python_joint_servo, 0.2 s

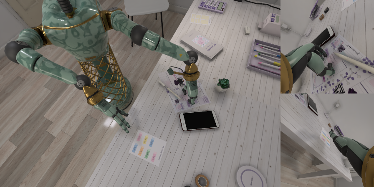R joints 120 -3 49 78 77 30 -116, 514 60 793, 26 -3 -97, 81 55 19, 24, tips 47 87 62, 22 119 84, 3 129 86. L joints 108 11 -57 59 -90 55 107, 502 410 749, -3 0 -100, -100 -5 3, 15, tips 14 -21 91, 14 -59 92, 5 -37 62. Torso joints 496. Camera 696 148 1346, -43 8 -90, 29 96 -5
right.servo_j([2.096, -0.057, 0.850, 1.357, 1.347, 0.529, -2.030])
right.gripper.move(0.024)
right.move_thumb(0.047, 0.087, 0.062)
right.move_index(0.022, 0.119, 0.084)
right.move_middle(0.003, 0.129, 0.086)
left.servo_j([1.880, 0.198, -1.000, 1.026, -1.566, 0.953, 1.870])
left.gripper.move(0.015)
left.move_thumb(0.014, -0.021, 0.091)
left.move_index(0.014, -0.059, 0.092)
left.move_middle(0.005, -0.037, 0.062)
torso.move(0.496)

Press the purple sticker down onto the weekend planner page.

right.servo_j([2.095, -0.059, 0.850, 1.354, 1.350, 0.529, -2.033])
right.move_index(0.023, 0.121, 0.080)
right.move_middle(0.003, 0.128, 0.086)
left.servo_j([1.869, 0.202, -0.995, 1.017, -1.562, 0.948, 1.871])
